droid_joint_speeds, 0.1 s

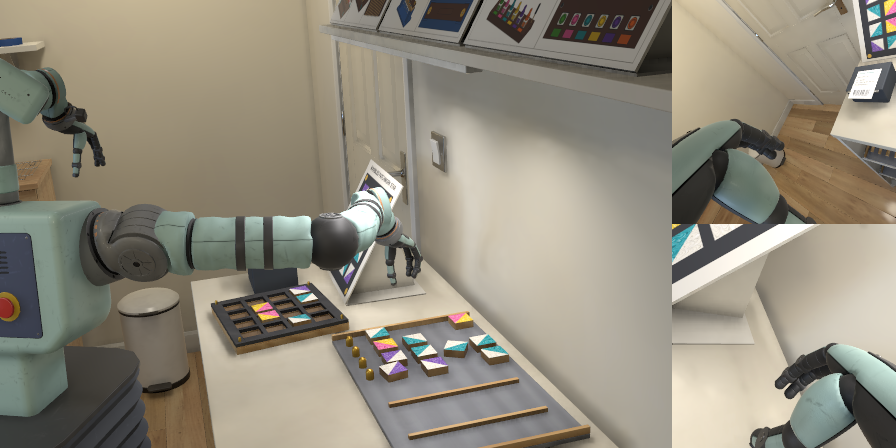R joints 28 85 -26 84 79 -65 62, 512 -578 101, 0 0 -100, 86 -52 0, 42, tips 13 12 105, 18 66 106, 3 67 105. L joints 146 59 -97 118 126 -88 113, 401 54 379, 0 0 -100, -100 0 0, 81, tips 13 10 103, 18 -89 104, 3 -90 105. Torso joints 255. Base. Camera -1067 -867 717, 92 25 -29, 24 -97 -8

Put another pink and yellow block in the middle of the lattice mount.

[-0.03, -0.10, -0.10, -0.57, -0.28, -0.12, 0.68, 0.48, 0.000, 0.000, 0.000, 0.000, 0.000, 0.000, 0.000, 0.000, 0.000, 0.00, 0.00, 0.00, 0.00, 0.00, 0.00, 0.00, 0.00, 0.000, 0.000, 0.000, 0.000, 0.000, 0.000, 0.000, 0.000, 0.000, 0.000, 0.000, 0.000, 0.00]
